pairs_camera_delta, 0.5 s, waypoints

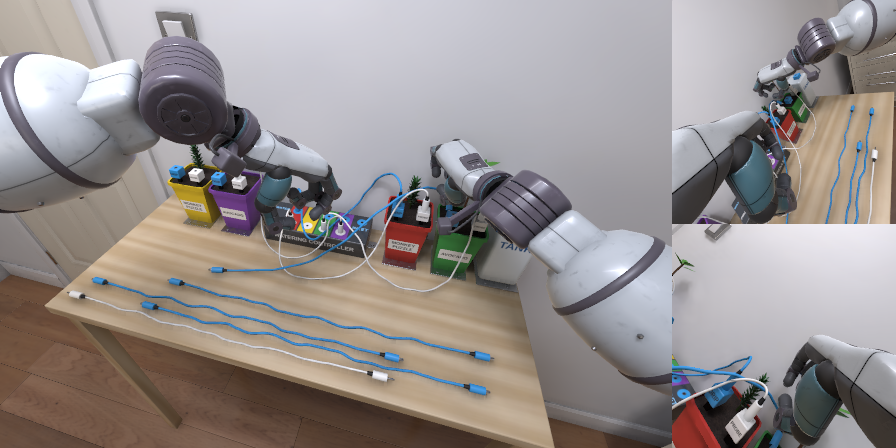R 221 -89 668, 3 18 98, -18 -97 18, 5, tips 24 40 133, 26 76 135, 9 54 93. L -57 -2 514, -2 76 65, -81 37 -45, 13, tips 24 -35 133, 26 -82 135, 9 -54 93. Base. Camera 578, 2 -76 -65

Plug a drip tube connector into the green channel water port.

R: position x=+1 y=+7 z=+53 rotation rx=+0.3 ry=+0.2 rz=-0.2 grip=+1 thumb thumb_x=+0 thumb_y=+0 thumb_z=+0 index index_x=+0 index_y=+0 index_z=+0 middle middle_x=+0 middle_y=+1 middle_z=+0 | L: position x=-7 y=+3 z=-2 rotation rx=-0.3 ry=+0.2 rz=+0.0 grip=-1 thumb thumb_x=+0 thumb_y=+0 thumb_z=+0 index index_x=+0 index_y=+0 index_z=+1 middle middle_x=+0 middle_y=+0 middle_z=+0 | base forward=+0 left=+0 turn_left=+0.0
